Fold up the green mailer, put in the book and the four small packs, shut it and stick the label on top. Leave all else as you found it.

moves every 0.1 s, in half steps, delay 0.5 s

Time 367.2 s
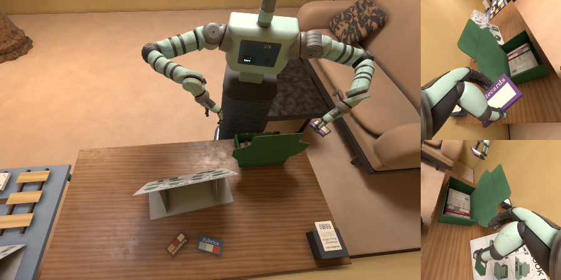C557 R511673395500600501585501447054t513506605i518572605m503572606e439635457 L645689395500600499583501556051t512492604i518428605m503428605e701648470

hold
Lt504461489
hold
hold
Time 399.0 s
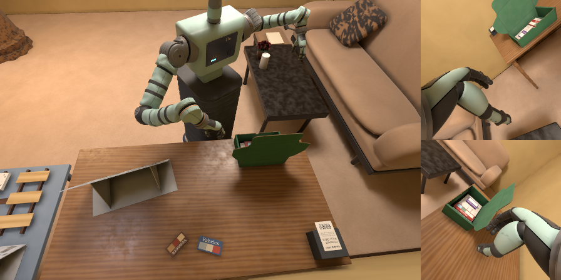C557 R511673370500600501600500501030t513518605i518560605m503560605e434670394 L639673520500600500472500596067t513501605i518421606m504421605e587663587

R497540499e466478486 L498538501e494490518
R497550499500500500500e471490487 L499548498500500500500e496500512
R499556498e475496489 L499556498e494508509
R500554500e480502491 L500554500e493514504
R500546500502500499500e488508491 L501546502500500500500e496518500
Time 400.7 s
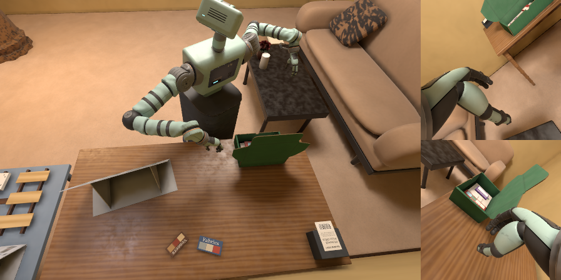C557 R511707370499600501600501501030t513518605i518560605m503561605e420673388 L639706520500600500472500596067t513501605i518421606m504421605e581674590

L499502503499500498500
hold
L498504501
hold
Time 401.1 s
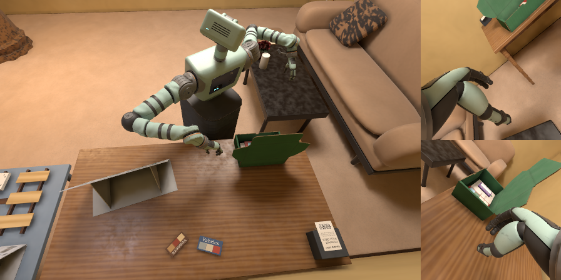C557 R511712370499600501600501501030t513518605i518560605m503561605e418674388 L639712520500600500472500596067t513501605i518421606m504421605e579678588

B500500499
B497498493
B493496483
B489494472
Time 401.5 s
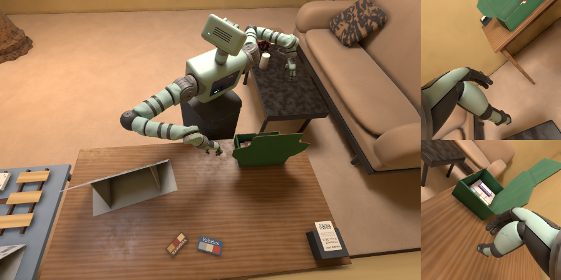C557 R511712370500600500600500500030t513518605i518560605m503561605e418672388 L639712520501600500472500596067t513501605i518421606m504421605e578678588

B486492462
B482489452
B478488444
B475487437
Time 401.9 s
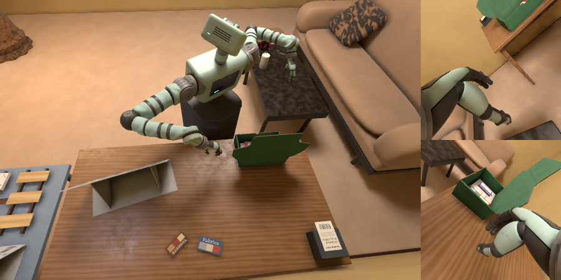C557 R509712370499600501600501499030t513518605i518560605m503561605e414672391 L639712518501600500473500596067t513501605i518421606m504421605e579678587

R498500504 B473485430
B471485426
B470485424
B470484424
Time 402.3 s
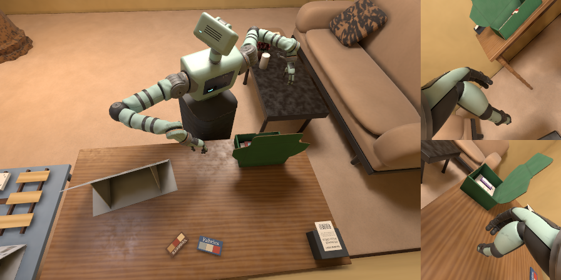C557 R485712375500600501599500486030t513518605i518560605m503561605e392672410 L633712505501600500486500599067t513501605i518421606m504421605e584678580

B471484425
B472485428
B474486432
B476487438
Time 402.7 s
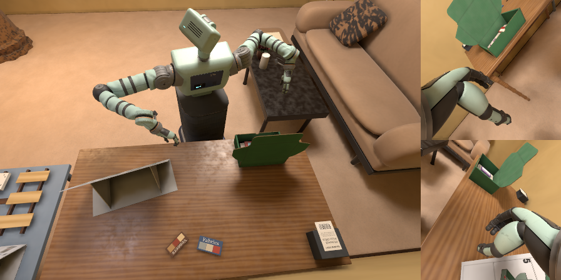C557 R448712390500600501594500465030t513518605i518560605m503561605e364672446 L620712484501600500508500600067t513501605i518421606m504421605e589678568

B479489447
B482490455
B486492464
B491495475
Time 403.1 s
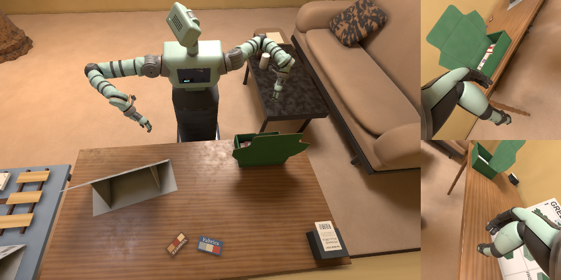C557 R410712417500600501582500442030t513518605i518560605m503561605e345672486 L600712465501600500533500594067t513501605i518421606m504421605e592678555

B495497486
B499499494
B505500491
B510500480
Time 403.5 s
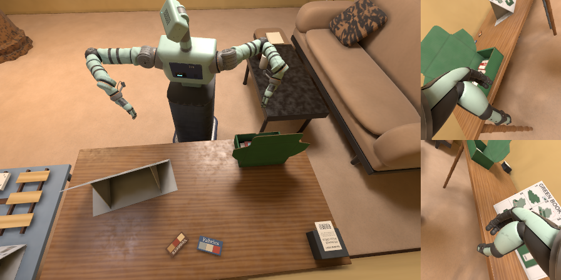C557 R393712435500600500573500432030t513518605i518560605m503560605e338672514 L589712457501600499545500589067t513501605i518421606m504421605e592678547

B515500469
B519499458
B524499448
B527498440
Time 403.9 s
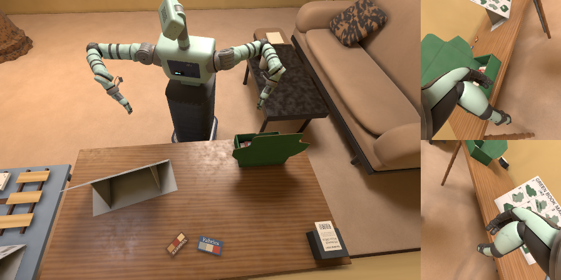C557 R389712441500600500570500429030t513518605i518560605m503561605e336672520 L585712454501600499549500587067t513501605i518421606m504421605e592678543

B530498434
B533498429
B534498426
B534497424
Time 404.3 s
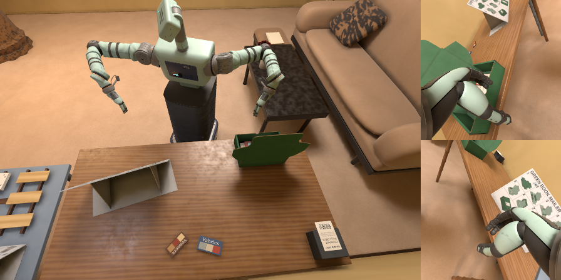C557 R376712444500600500560500420030t513518605i518560605m503561605e335672529 L572712431500600499560500580067t513501605i518421606m504421605e591678520

B534497424
B534497426
B532498430
B529498437
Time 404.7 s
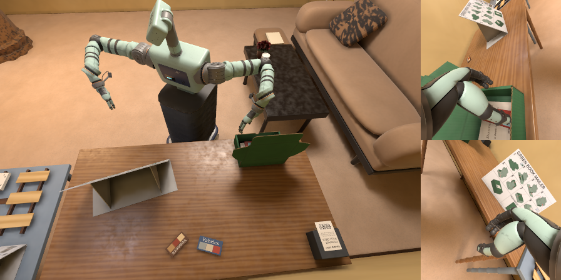C557 R356712454500600501542500409030t513518605i518560605m503561605e334672546 L545712399500600499576500565067t513501605i518421606m504421605e582678482

B526498444
B522499452
B517499461
B512499472
